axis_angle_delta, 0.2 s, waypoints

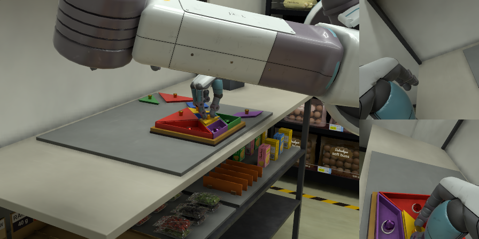R 447 -523 77, -6 7 -100, 80 60 -1, 2, tips 21 40 153, 24 71 155, 9 55 79. L 597 -63 325, 0 0 -100, -100 0 0, 119, tips 22 14 152, 30 -130 154, 6 -130 154. Camera 280 1070 549, 15 -94 -30, -99 -17 2

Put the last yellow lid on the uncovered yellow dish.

right position: 0.0 0.0 -0.2; rotation: -0.31 -0.95 0.00 2.7; gripper: 0.0; thumb: 0.1 0.7 -0.2; index: 0.1 -0.7 -0.2; middle: 0.0 0.0 0.0
